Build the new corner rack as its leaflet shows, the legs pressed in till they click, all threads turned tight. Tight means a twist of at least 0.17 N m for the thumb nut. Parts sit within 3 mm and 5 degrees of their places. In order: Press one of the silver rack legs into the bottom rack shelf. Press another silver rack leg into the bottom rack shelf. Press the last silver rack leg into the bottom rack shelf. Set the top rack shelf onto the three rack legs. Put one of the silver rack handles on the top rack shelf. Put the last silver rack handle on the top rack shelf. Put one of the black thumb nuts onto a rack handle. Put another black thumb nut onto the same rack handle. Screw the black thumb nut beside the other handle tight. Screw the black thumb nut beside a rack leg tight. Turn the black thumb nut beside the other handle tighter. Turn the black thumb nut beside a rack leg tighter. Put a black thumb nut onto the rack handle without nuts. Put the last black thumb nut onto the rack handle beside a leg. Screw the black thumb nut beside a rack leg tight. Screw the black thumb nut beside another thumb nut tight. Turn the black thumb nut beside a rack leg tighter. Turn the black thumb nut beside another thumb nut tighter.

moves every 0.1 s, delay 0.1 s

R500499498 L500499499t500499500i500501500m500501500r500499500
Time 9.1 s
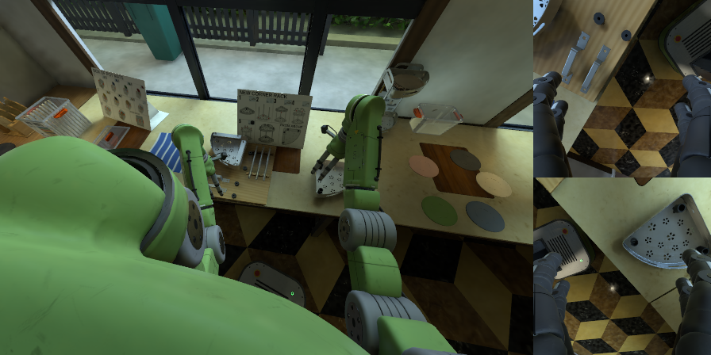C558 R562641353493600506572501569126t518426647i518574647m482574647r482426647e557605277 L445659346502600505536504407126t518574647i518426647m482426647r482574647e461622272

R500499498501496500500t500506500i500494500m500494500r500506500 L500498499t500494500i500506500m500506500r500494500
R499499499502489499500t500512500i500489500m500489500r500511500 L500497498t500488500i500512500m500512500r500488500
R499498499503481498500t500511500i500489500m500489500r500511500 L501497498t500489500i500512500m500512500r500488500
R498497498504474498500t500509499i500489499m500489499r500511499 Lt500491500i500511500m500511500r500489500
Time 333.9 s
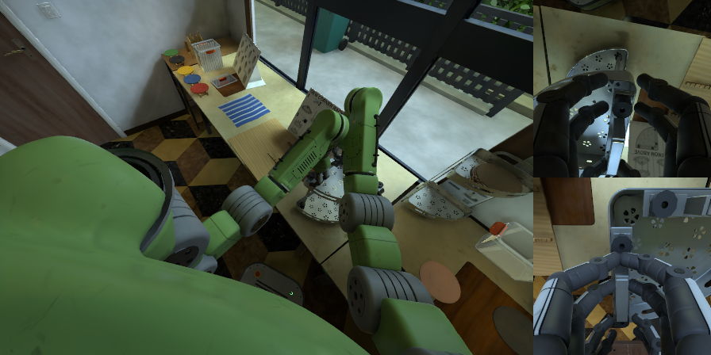C558 R568642360500600500559500419000t518491642i518505642m482513646r482486646e559603287 L543647341500600500430500572026t518521646i518479647m482478647r482521646e489606290

Rt500499501i500502501m500491497r500509497 Lt500488495i500518492m500518493r500482493
Rt500515494i500481490m500474487r500526487 Lt500480490i500529484m500531484r500469484
Rt500526486i500466477m500461475r500539475 Lt500473486i500536478m500540475r500459475
Rt500524486i500469478m500460473r500540473 Lt500482490i500525484
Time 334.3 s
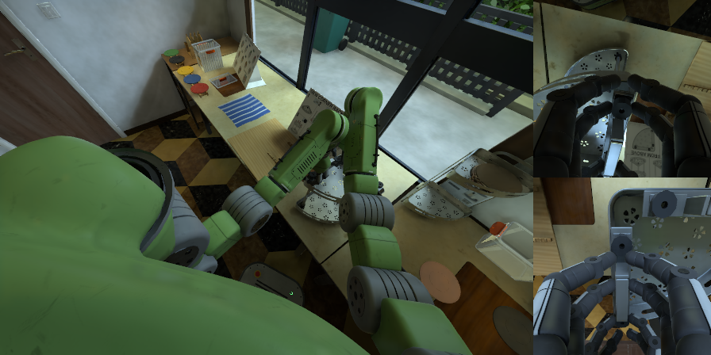C558 R568642360500600500559500419000t518493642i518504641m482512646r482486646e559603287 L543647341500600500430500572000t518508642i518497640m482483646r482517646e489606290

Rt500515491i500480487m500466479r500534479 Lt500488493i500517490m500533481r500467481
Rt500508496i500489494m500475486r500526487 L500499498500499500500t500495496i500507496m500525488r500475488
Rt500501499i500498499m500483492r500517493 L500499498500500500500t500501500i500498501m500516494r500484494
Rt500494502i500507504m500493498r500507498 Lt500508502i500489504m500506498r500494498
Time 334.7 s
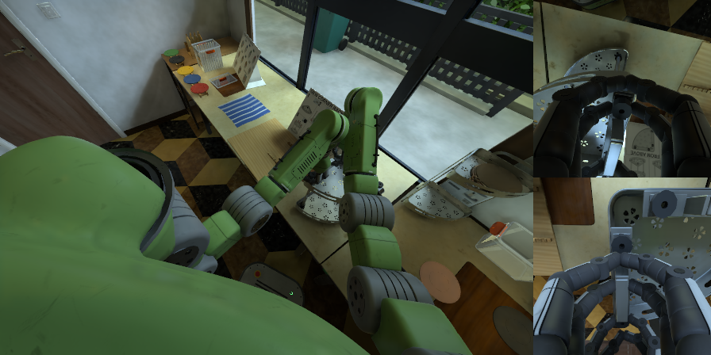C558 R568642360500600500559500419000t518493642i518504641m482512646r482486646e559603287 L543647341499600500430500571000t518509642i518497640m482483646r482517646e489606290

Rt500491503i500510505m500497499r500503499 Lt500510503i500486505m500502499r500498499
Rt500493503i500509504 Lt500505502i500492503m500506498r500493498
Rt500506497i500492496m500482492r500518492 L499499499500503500500t500491496i500512494m500522490r500477490
Rt500521490i500473484m500467481r500533482 L499500500500506500500t500477489i500530483m500535480r500463480
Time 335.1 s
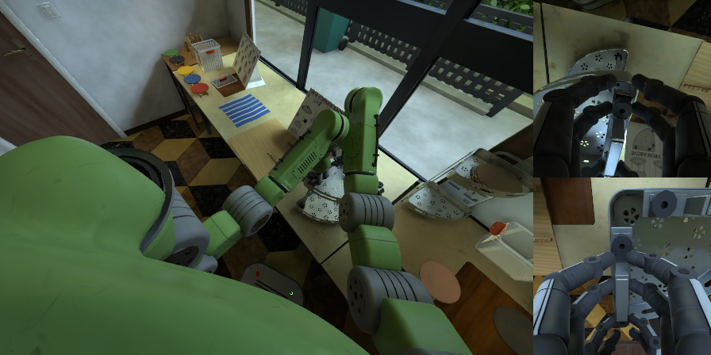C558 R568642360500600500559500419009t518487644i518511644m482513646r482486646e559603287 L543647341499600500431500573010t518514644i518489643m482483646r482518646e489606290

Rt500527485i500465476m500459473r500541473 L499499500500508499500t500476487i500532479m500540475r500460475
Rt500518489i500475483m500462475r500538475 L499499500500508499500t500486492i500520488m500537478r500462478
Rt500510494i500484491m500470483r500530484 L499499500501507500500t500492496i500511494m500529486r500470485
Rt500504498i500493497m500479490r500521490 L499499499501507500500t500499499i500502499m500520491r500479491
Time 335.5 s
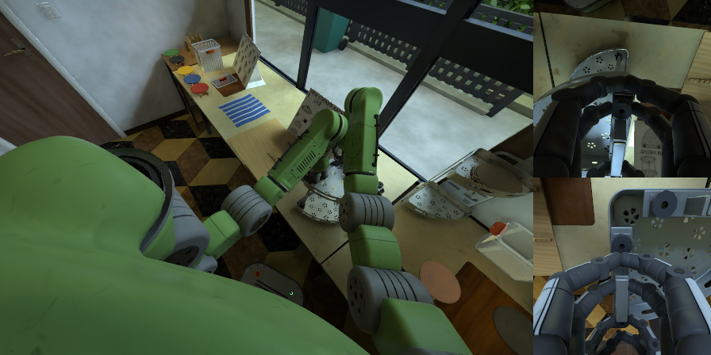C558 R568642360500600500559500419000t518494642i518504641m482512646r482487646e559603286 L542648342500600500440500580000t518508641i518498639m482484645r482517646e488605290

Rt500497501i500502501m500488495r500512495 L499499499500508500500t500506502i500493503m500510496r500489496
Rt500491503i500511505m500497499r500503499 L499499499500508500500t500512504i500485506m500502500r500498500
L500499500500508500500r500497499
Rt500498501i500502501m500491497r500509497 L500499500500508500500t500497499i500504499m500516494r500483494
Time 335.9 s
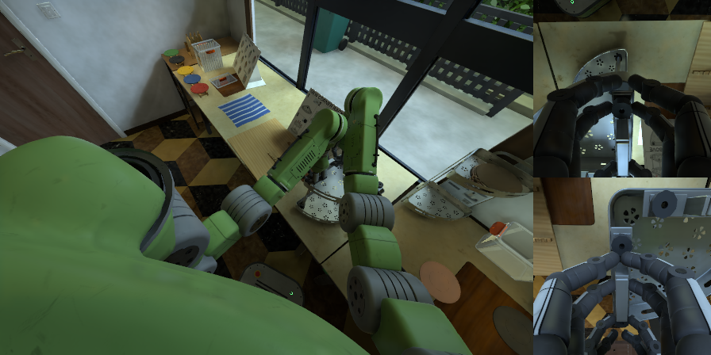C558 R568642360500600500559500419009t518486644i518511645m482514646r482485646e559603287 L542647342500600500449500586016t518518645i518486644m482482646r482519646e488605290

Rt500514494i500481490m500474487r500526488 L499500500500508500500t500480491i500525486m500532484r500467483
Rt500526486i500465477m500461475r500539476 L499500499500508500500t500473485i500535477m500540475r500459474
Rt500524486i500468478m500460472r500540473 L499499499500508500500t500481489i500526483
Rt500515491i500480487m500466479r500534479 L499499499500506500500t500489494i500515491m500533481r500466481
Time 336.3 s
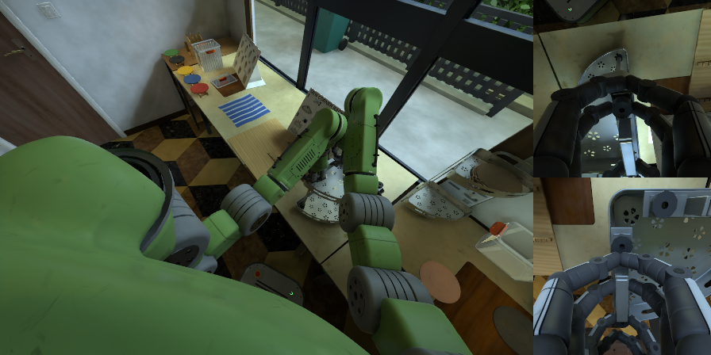C558 R568643359500600500559500419000t518493642i518503640m482512646r482487646e558603286 L542648342500600500459500591000t518508641i518498638m482484645r482517645e488604290

Rt500508496i500489494m500474487r500526487 L499499499500504500500t500496498i500506497m500524488r500475488
Rt500501499i500498499m500483493r500517493 Lt500498499i500503499m500522490r500478490
Rt500494502i500507504m500493498r500507498 L499499498500500500500t500506501i500493503m500512495r500487495
Rt500492503i500511505m500497499r500503499 L499499498500499500500t500514504i500481507m500499500r500500499
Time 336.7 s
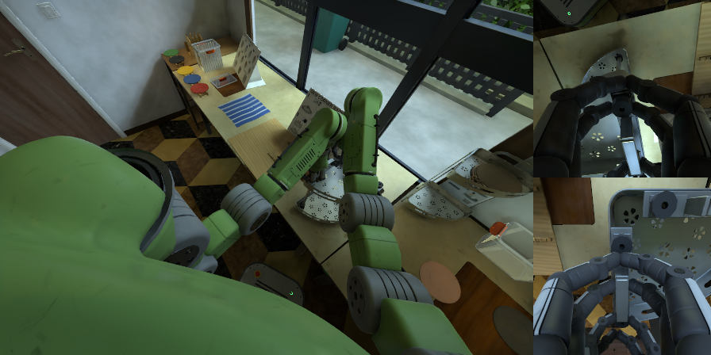C558 R568642360500600500559500419000t518491642i518505641m482513646r482486646e559603286 L542647342500600499462500593000t518510641i518496640m482483645r482518646e488604290

Ri500509504 Lt500517505i500477507m500494501r500505501
Rt500506497i500492496m500482492r500518492 Lt500512504i500482505m500493501r500506501
Rt500520490i500473484m500467481r500533482 Lt500505502i500492502m500494501r500505501
Rt500527484i500465475m500460472r500541472 Lm500497501r500502501
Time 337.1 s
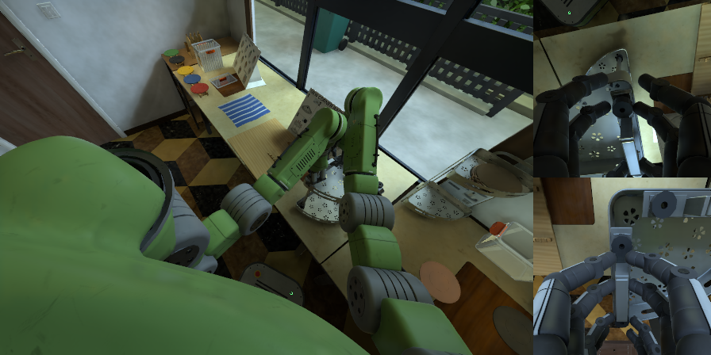C558 R568642360500600500559500419000t518493642i518504641m482512646r482486646e559603287 L542647342500600499462501592034t518526646i518475647m482477646r482523647e488604290

Rt500518490i500475483m500462475r500538476 Lt500499500m500499500
Rt500511494i500484491m500470483r500530483 Li500501500m500501500r500499500
Rt500504498i500493497m500479490r500521490 L500500499
Rt500497501i500503501m500488495r500512495 Lt500499500
Rt500491503i500511504m500497499r500503499 Lt500499500i500501500
